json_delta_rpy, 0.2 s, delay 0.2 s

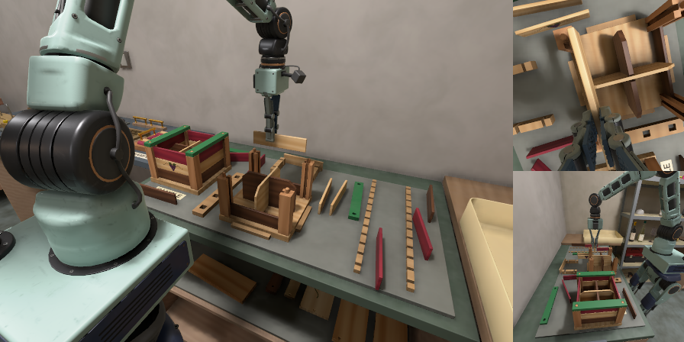R 519 -67 229, -1 0 -100, -100 -1 1, 7. Base. Camera -140 -348 496, 78 40 -48, 45 -90 -1

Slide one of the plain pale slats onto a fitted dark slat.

{"arm": {"position": {"x": 1.4, "y": 0.4, "z": -9.1}}}
